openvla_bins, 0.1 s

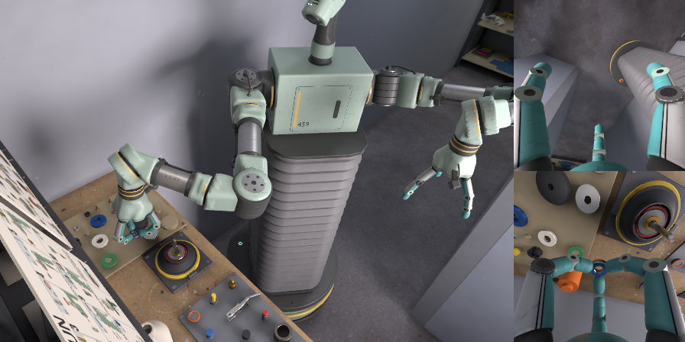R -323 168 971, -16 78 61, 57 57 -59, 21, tips 0 -19 132, 16 9 132, -16 9 133. L 458 56 939, -5 72 70, -99 5 -13, 142, tips 0 82 147, 71 -41 147, -71 -41 147. Base. Camera 929, 5 -72 -69

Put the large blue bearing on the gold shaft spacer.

146 127 126 131 131 125 11 128 128 128 128 128 128 128 128 128 128 128 128 128 128 128 255 128 128 128 128 128 128 128 128 128 128 128 128
